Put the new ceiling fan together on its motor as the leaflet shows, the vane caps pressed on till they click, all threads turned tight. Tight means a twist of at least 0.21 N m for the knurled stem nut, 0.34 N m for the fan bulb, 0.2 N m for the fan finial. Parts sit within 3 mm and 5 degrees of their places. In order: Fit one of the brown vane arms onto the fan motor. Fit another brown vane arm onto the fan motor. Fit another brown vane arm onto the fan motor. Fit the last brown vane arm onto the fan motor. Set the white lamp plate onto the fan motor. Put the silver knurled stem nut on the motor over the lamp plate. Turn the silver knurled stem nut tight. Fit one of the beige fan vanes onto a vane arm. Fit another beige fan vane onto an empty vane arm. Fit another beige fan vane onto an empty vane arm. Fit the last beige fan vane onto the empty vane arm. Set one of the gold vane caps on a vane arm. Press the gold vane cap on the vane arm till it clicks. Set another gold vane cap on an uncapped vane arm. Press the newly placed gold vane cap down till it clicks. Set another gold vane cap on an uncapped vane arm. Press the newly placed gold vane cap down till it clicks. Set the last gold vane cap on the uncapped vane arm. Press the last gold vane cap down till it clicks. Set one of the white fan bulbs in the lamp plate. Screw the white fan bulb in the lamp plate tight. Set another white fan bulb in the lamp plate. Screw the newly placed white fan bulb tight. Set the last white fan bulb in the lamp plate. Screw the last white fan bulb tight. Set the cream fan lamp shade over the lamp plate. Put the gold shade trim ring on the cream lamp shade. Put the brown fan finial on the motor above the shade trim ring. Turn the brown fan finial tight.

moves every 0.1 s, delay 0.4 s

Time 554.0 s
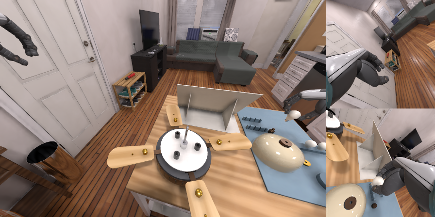C540 R631574335496600506436492576028t515523625i522566625m504567625e634540248 L403519332498594534505534406026t515474624i521432625m505432625e369524245 E500539

R460508500500468501500
R461507500500469501500
R464507500500472501500
R473505500500479501500e488499520
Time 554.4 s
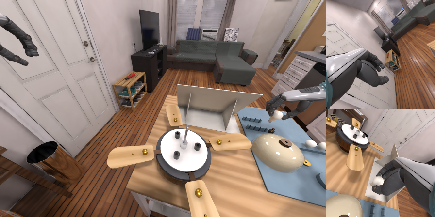C540 R614576334492600504408491538028t515523625i522566625m504567625e630542258 L403519332498594534505534406026t515474624i521432625m505432625e369524245 E500539

R483503500500486501500
R492501500500493500500
R497501500500498500500
hold
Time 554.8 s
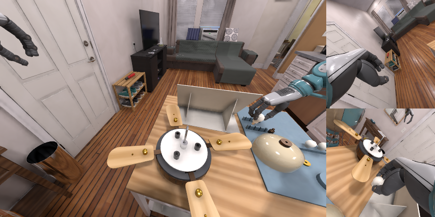C540 R599579334490599500401490499028t515523625i522566625m504567625e624543269 L403519332498594534505534406026t515474624i521432625m505432625e369524244 E500539

hold
hold
hold
B499499503
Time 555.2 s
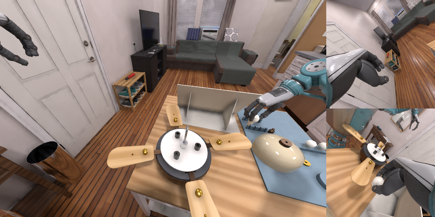C540 R597580334489599500401489492028t515523625i522566625m504567625e623543271 L403519332498594534505534406026t515474624i521432625m505432625e369524245 E500539

B496497511
B492495522
B488492533
B485489543
B482486553
B479484561
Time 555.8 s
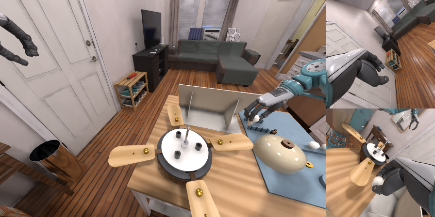C540 R597580334489599500401489493028t515523625i522566625m504567625e623543270 L403519332498594534505534406026t515474624i521432625m505432625e369524244 E500539

B477483567
B475482572
B474480575
B474480576
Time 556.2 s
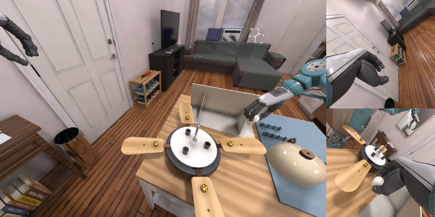C540 R597580334489599499401489493028t515523625i522566625m504567625e623543270 L403519332498594534505534406026t515474624i521432625m505432625e369524244 E500539

R501500500 B475480576
B475481574
B476482570
B478483564
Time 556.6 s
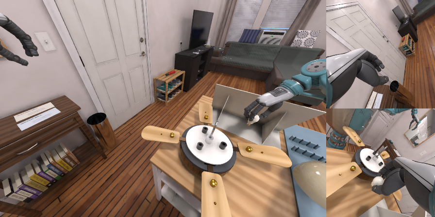C540 R597579334489599499401489493028t515523625i522566625m504567625e623543271 L403519332498594534505534406026t515474624i521432625m505432625e369524245 E500539

B481485557
B484488548
B487490538
Rt501514497i499489497m501498500 B490493528
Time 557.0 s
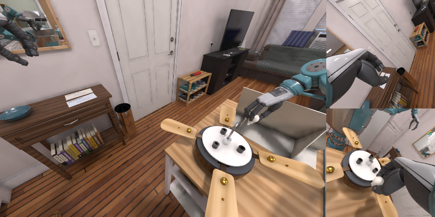C540 R597579334489599499401489493028t515523625i522566625m504567625e623543271 L403519332498594535505535406026t515474624i521432625m505432625e370524245 E500539

B494496517
B498499507
hold
hold
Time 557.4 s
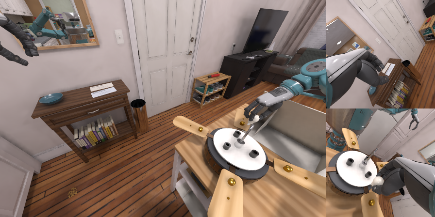C540 R597579334489599500401489493028t515523625i522566625m504567625e623543271 L403519332498594535505535406026t515474624i521432625m505432625e369524245 E500539

hold
hold
hold
R499500500500499500500
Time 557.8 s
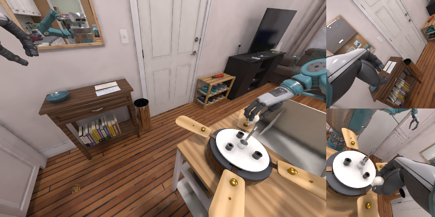C540 R597580334489599500401489493028t515523625i521566625m504568626e623543271 L403519332498594534505534406026t515474624i521432625m505432625e369524244 E500539

R497499498500495499500
R495498496501490499500
R490497493501482497500
R486496491501475496500
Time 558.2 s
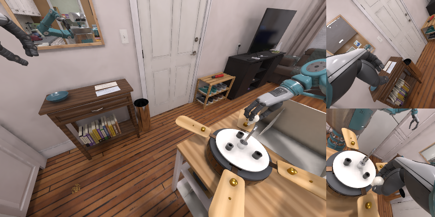C540 R597579334489599500401489492028t515523625i521566625m504568626e623543271 L403519332498594534505534406026t515474624i521432625m505432625e369524245 E500539

R482494489502470496500
R482494488502469496500
R484496489502472496500
R487498491501477496500e493492507
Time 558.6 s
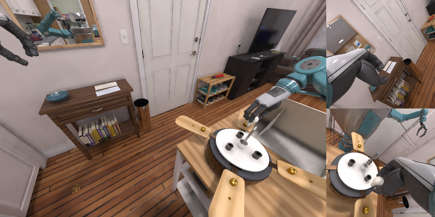C540 R593578331493600499406493468028t515523625i521566625m505568626e620542274 L403519332498594534505534406026t515474624i521432625m505432625e369524245 E500539

R492505494500486498500e496491505
R497511497500494499500e499497502
R499510499
hold
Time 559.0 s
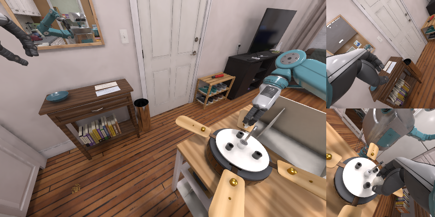C540 R587577327499600501424499436028t515523625i521566625m505568626e617541278 L403519332498594534505534406026t515474624i521432625m505432625e369524245 E500539

hold
hold
hold
hold
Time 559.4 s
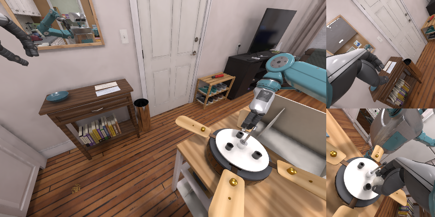C540 R586580326500600501430501429028t515523625i521566625m505568626e616540279 L403519332498594534505534406026t515474624i521432625m505432625e369524244 E500539

R501502500501500500500
R502504500502500500500t503514497m500497499
R502505499502500501500
R501505499502500501500
R500506500
R500506500
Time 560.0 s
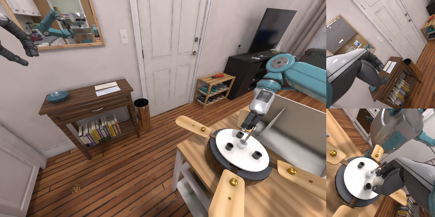C540 R586581326500600502430502429028t515523625i521566625m504568626e617540278 L403519332498594534505534406026t515474624i521432625m505432625e369524245 E500539

R500506500
R500506500
R500506500
R500505500
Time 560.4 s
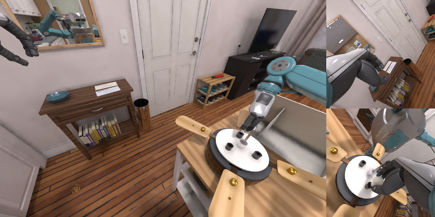C540 R586583326499600504430502429028t516523625i521566625m504567625e618541277 L403519332498594534505534406026t515474624i521432625m505432625e369524245 E500539

R500505500
R500504500
R500503500
Rt501514497
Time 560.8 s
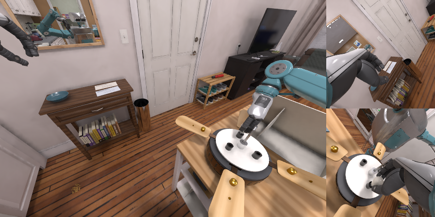C540 R586586326499600504430502429028t516523625i521566625m504567625e618542277 L403519332498594534505534406026t515474624i521432625m505432625e369524245 E500539

R500499500
hold
hold
hold
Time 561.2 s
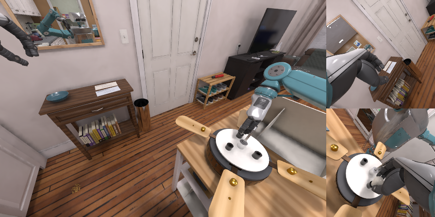C540 R586587326500600504430502429028t516523625i521566626m504567626e618543277 L403519332498594534505534406026t515474624i521432625m505432625e369524244 E500539

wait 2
R500500500500514500500
R499500500500530500500
R499500500500543500500t500513497i499489497
R498500500500552500500
R498500500500556500500e525496456
R498500501501557500500
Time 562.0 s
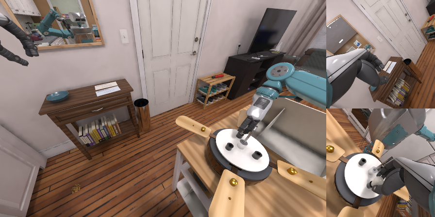C540 R586587326501600504417503445028t515523625i521566626m504567626e621543273 L403519332498594534505534406026t515474624i521432625m505432625e369524245 E500539

R498500502501555500500
R499500502501553500500
R499500502500551501500
R499500502500549501500
